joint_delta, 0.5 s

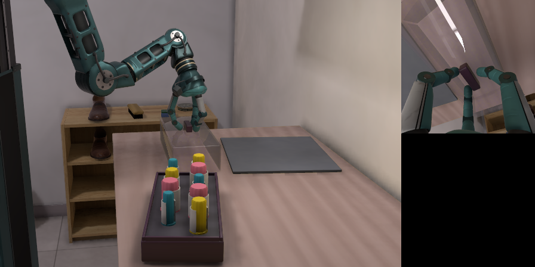R joints -42 11 103 -42 -107 -106, 389 188 870, 0 1 -100, -68 73 0, 40, tips 0 -28 152, 24 14 152, -25 14 152. Torso joints 722. Base. Camera 485 -1251 1279, -4 96 -29, 100 5 1

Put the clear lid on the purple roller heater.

R500500498500503502486t500510497i490494496m510494496 B500500500
